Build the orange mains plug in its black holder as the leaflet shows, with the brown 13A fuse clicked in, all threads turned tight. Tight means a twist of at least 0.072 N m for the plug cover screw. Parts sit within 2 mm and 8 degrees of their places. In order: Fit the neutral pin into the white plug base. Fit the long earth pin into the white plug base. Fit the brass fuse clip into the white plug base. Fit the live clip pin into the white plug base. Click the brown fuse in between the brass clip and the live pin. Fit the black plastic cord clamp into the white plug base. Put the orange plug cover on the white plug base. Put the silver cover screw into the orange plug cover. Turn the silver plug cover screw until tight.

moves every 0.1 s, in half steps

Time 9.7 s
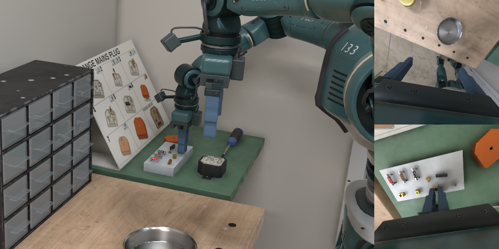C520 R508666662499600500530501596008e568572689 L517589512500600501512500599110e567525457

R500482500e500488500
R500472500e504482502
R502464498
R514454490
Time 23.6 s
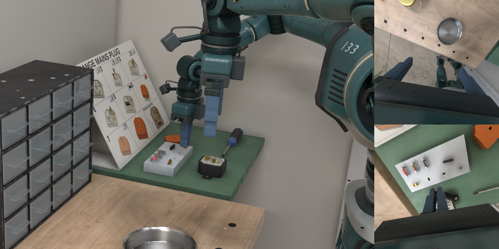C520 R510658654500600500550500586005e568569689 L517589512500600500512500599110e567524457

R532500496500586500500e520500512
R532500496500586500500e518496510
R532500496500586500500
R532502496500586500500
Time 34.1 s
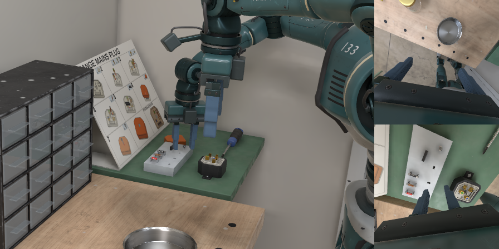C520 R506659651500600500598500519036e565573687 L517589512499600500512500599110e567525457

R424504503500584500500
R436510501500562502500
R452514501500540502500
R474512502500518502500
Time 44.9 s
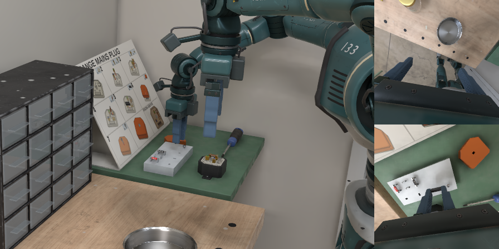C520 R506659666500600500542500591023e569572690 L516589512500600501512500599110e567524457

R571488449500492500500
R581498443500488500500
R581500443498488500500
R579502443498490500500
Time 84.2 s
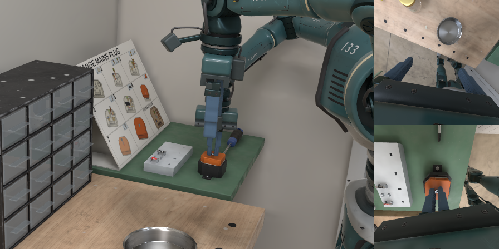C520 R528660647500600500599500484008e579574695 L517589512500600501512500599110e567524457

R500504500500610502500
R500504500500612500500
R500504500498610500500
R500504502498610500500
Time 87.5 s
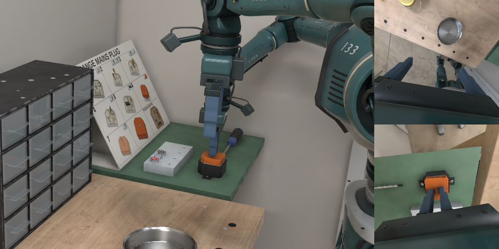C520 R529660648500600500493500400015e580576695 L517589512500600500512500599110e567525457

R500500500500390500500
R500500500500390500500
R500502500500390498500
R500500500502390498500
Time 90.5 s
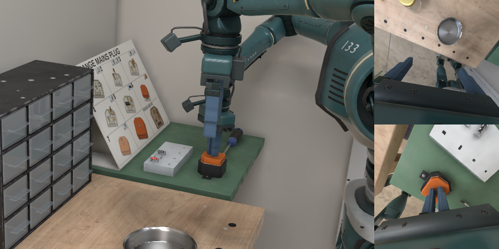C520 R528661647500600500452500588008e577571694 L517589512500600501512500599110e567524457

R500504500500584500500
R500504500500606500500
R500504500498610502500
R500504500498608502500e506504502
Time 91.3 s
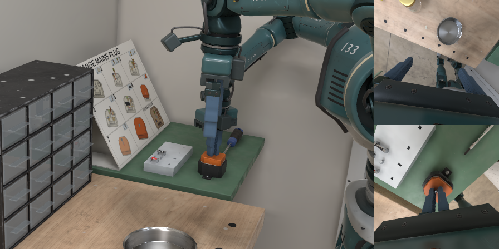C520 R528661648500600500587500548008e578573695 L517589512500600501512500599110e567525457

R500502500498610502500
R500502500498610502500
R500504500500610500500
R500504500500608500500e498500500
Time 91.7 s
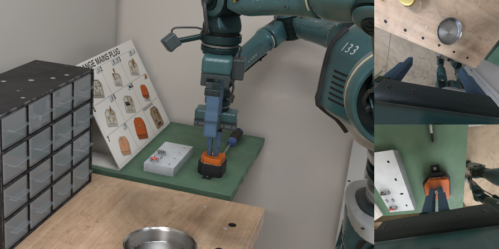C520 R529661648500600500595500470008e579574695 L517589512499600501512500599110e567525457

R500502500500610502500
R498502500500610502500
R498504500500610500500
R498502500500608502500
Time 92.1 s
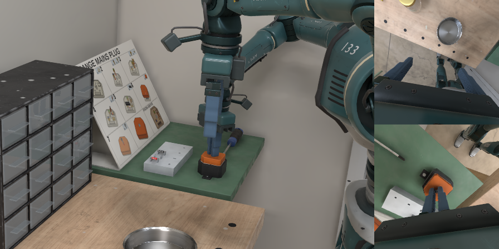C520 R529661647500600500545500410008e579575695 L517589512499600501512500599110e567525457

R498502500500610502500e500500500
R498502500500610502500
R498502500500608502500
R498502500500608502500
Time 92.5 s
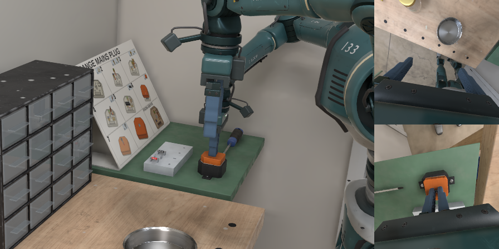C520 R529661647500600500466500406008e580576695 L517589512500600501512500599110e567524457

R498502500500610500500
R500502500500610500500e500504500
R500502500500610502500
R500502500500608502500
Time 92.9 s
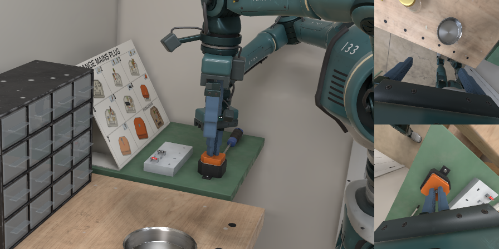C520 R528661647500600500408500460008e580577695 L517589512500600501512500599110e567524457

R500502500498610500500e504504502
R500502500498608500500
R500502502500602500500
R500502502500564500500
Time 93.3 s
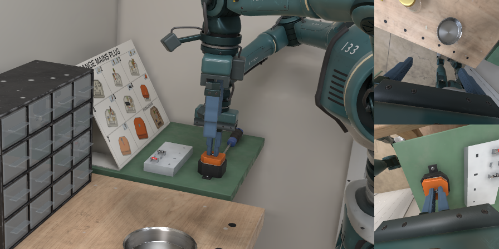C520 R528661647500600500406500533008e581579695 L517589512500600501512500599110e567524457

R500502500500524500500
hold
hold
R500502500500500500510
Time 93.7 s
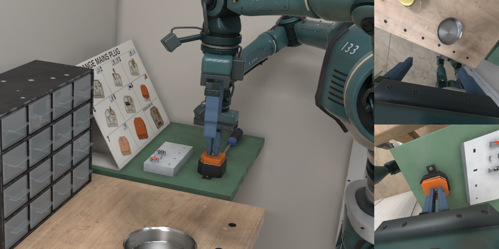C520 R528661647500600500407500537008e581579695 L517589512500600501512500599110e567524457

R500502500500500500508
hold
hold
R500500500
R500492500
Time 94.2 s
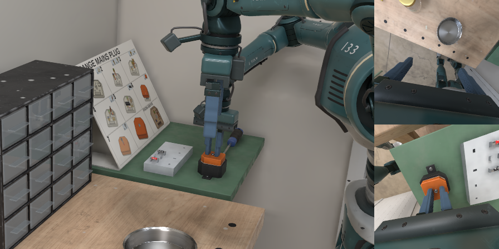C520 R528661647500600500407500537016e581579695 L517589512500600500512500599110e567524457

R500478500500500500540
R502462500500500500540
R504454498500500500540e510478506
R508446496500500500540
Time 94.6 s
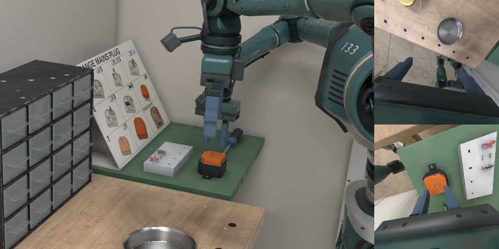C520 R529652647500600500407500537039e582576696 L517589512500600500512500599110e567524457

R514440494500500500535
R520444492
R524452492
R520466492
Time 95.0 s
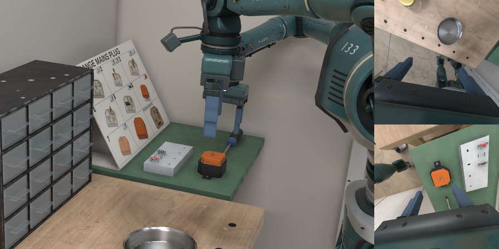C520 R533641646500600500407500537069e587573698 L517589512500600501512500599110e567524457

R514478494
R508490498
hold
hold
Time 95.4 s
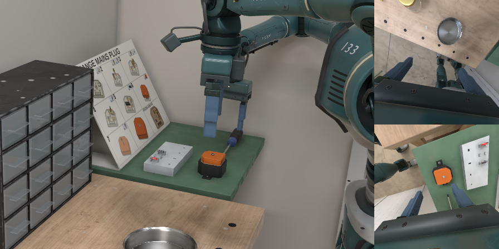C520 R535639645500600500407500537069e588572698 L517589512500600500512500599110e567524457

hold
hold
hold
hold
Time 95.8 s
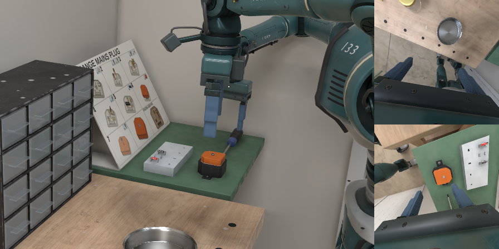C520 R535639645500600500407500537069e588572698 L517589512500600500512500599110e567524457

hold
hold
hold
hold
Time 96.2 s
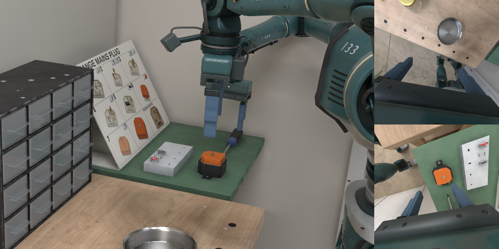C520 R535639645500600500407500537069e588572698 L517589512500600500512500599110e567524457

done
